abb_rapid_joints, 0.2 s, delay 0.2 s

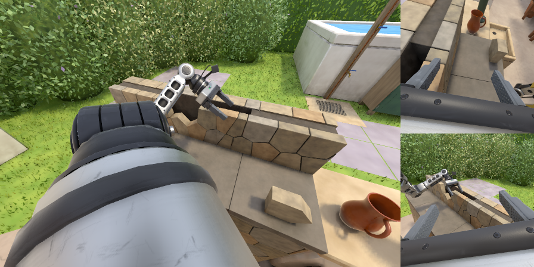R joints 46 36 -6 116 -66 72 -42, 392 -102 1305, 9 99 -7, 94 -7 33, 110. L joints -8 46 44 100 100 -94 124, 378 427 1061, 54 -65 -54, -77 -64 0, 94. Torso joints 480. Base. Head 63 43. Camera 77 74 1358, 33 65 -69, 89 -45 0
T_ROB_R: MoveAbsJ [45.9,36.1,-6.3,116.0,-65.5,71.7,-42.4], vmax, fine, tool0;
T_ROB_R: g_MoveTo 110.0;
T_ROB_L: MoveAbsJ [-8.2,46.4,43.9,100.2,99.8,-93.8,123.9], vmax, fine, tool0;
T_ROB_L: g_MoveTo 93.6;
Set_torso [480.0];
Set_base [0.0,0.0,0.0];
Set_head [63.0,43.5];

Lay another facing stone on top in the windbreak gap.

T_ROB_L: MoveAbsJ [-9.9,34.3,37.1,115.5,96.0,-83.7,129.5], vmax, fine, tool0;
